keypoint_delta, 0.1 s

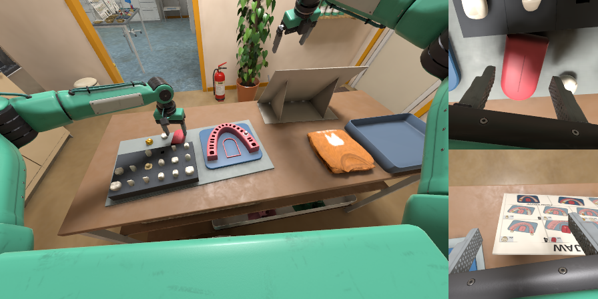R 260 210 706, 2 91 42, 95 -15 28, 110. L -219 487 484, 1 100 1, -100 1 1, 69. Base. Camera 551, 0 78 62, 100 0 0

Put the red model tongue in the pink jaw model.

R500500500 L501522499501499500501499500
